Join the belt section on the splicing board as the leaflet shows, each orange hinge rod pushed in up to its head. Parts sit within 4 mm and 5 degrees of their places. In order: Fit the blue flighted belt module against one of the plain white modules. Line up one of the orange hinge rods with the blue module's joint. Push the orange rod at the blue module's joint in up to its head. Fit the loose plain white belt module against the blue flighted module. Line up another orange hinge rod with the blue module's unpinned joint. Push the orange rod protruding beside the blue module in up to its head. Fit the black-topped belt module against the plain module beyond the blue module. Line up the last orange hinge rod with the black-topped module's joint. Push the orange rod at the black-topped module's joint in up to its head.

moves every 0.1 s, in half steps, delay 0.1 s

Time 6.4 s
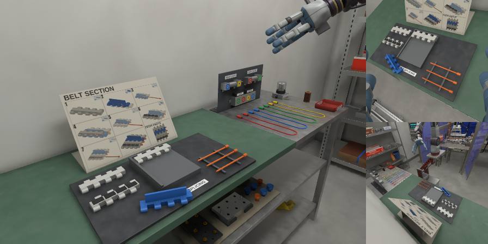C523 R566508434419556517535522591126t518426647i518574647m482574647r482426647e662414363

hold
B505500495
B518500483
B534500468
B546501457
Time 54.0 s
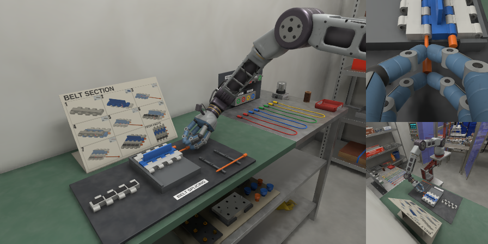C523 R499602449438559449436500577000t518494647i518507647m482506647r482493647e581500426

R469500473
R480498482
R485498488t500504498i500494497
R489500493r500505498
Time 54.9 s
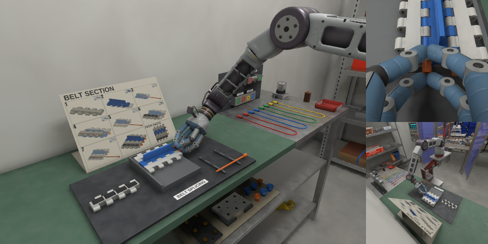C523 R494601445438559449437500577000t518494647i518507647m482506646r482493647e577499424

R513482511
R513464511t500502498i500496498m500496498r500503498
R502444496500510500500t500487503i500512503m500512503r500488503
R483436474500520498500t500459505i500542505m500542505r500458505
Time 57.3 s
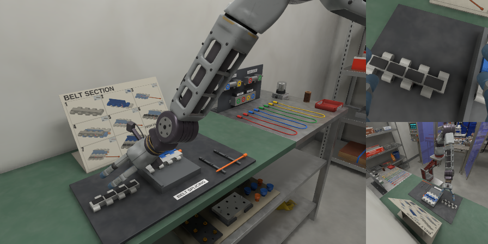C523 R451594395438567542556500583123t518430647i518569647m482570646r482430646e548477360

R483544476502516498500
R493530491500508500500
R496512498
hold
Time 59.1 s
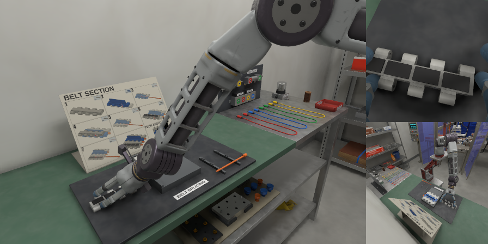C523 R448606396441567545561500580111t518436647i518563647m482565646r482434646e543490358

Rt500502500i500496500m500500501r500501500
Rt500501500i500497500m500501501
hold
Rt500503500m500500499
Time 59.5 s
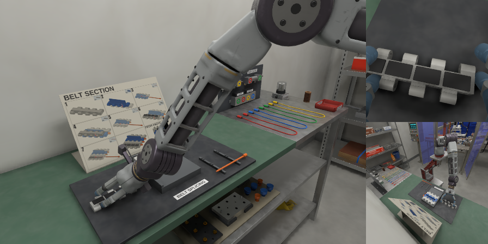C523 R448606396441567545561500580106t518438647i518560647m482566647r482434646e543490358

Rt500501500i500497500m500496500r500506501
Rt500511502i500481502m500480503r500522503
Rt500523501i500463499m500462502r500540501
Rt500530499i500456495m500451499r500549497
Rt500519499i500472496m500456500r500544499
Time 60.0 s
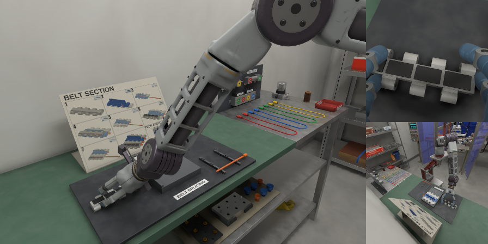C523 R448606396441567545561500580054t518460648i518529647m482564647r482438647e543490358

Rt500481499i500530500m500495500r500503500
Rt500474499m500494499
Rm500493499r500504499
Rm500491500r500506500
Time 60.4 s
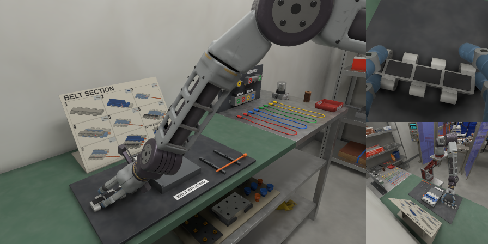C523 R448606396441567545561500580096t518443647i518554648m482564645r482436646e543490358

Rm500491501r500508501
Rt500499500m500490501r500509501
Rm500490502r500510501
Rm500489502r500511502
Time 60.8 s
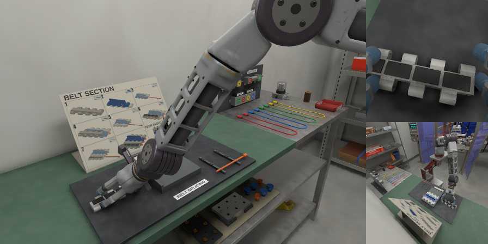C523 R448606396441567545561500580102t518440646i518559647m482563645r482435645e543490358

R500492500m500488502r500512502
R502484502m500487503r500513503
R507468505r500514503
R517456510m500486503r500515503
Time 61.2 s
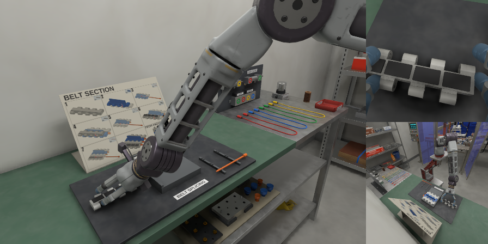C523 R448603396441567545561500580102t518440646i518559647m482564646r482436645e544487358

R541446524m500485503r500516503
R565448541m500484503
R580458553m500483502r500517502
R589472556m500482502
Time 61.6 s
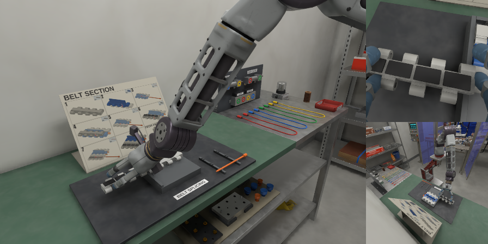C523 R460592404440567545560500580102t518440646i518559647m482564646r482437646e551473363

R591484558m500481502r500518502
R591492558m500480502r500519502
R591502556r500520502
R586510553m500479502
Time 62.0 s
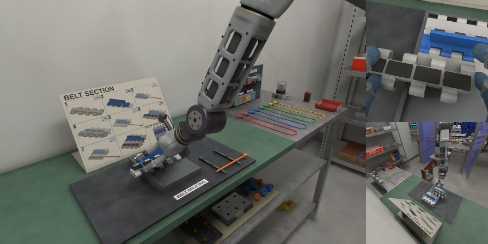C523 R482591417440567545560500580102t518440646i518559647m482564646r482437646e558465373

R565518541m500478502r500521502
R541522528m500477502r500522502
R519516512r500523502
Rm500476502
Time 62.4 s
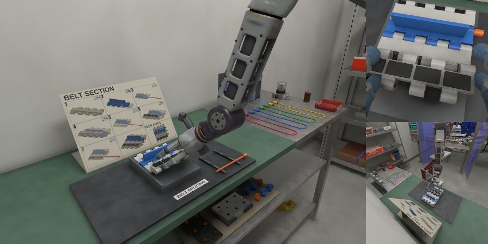C523 R490594422441567545560500580103t518440646i518559647m482563646r482437646e560465379

Rm500475502r500524502
Rm500474502r500525502
R498500500
R492504503500500498500m500473501r500526502
R488510503m500472501r500527502
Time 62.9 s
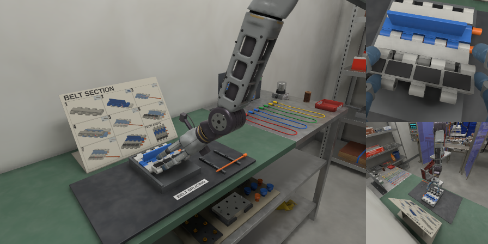C523 R489595422441567545561500580103t518440646i518559647m482563646r482437646e560465379

R490512503500502498500
R496510502m500471501r500528502
R502512502r500529502
R502514502m500470501r500530502
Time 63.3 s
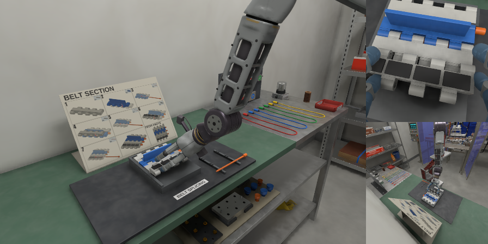C523 R488597423442568546561499579103t518440646i518559647m482563646r482437646e559468379

R502516500m500469501
R500514500r500531502
R500510500m500468500r500532501
hold
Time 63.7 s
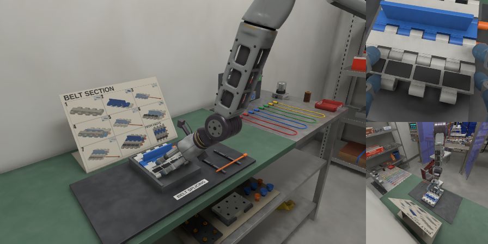C523 R488600423442568546561499579103t518440646i518559647m482563646r482437646e558470380

Rm500467500r500533501
Rr500534501
Rt500497500i500504499m500469501r500532502
Rt500494500i500507500m500472504r500528504
Rt500491500i500510500m500476506r500524506
Rt500492501i500511500m500481508r500519508
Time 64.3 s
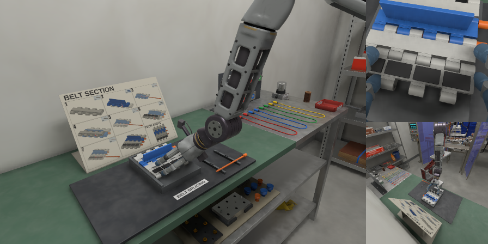C523 R488600423442568546561499579112t518436647i518564647m482563646r482437646e558470380

Rt500492500i500508500m500484507r500516507
Ri500505500m500486506r500514506
Rm500487504r500512504
Rt500499500m500489503r500510503
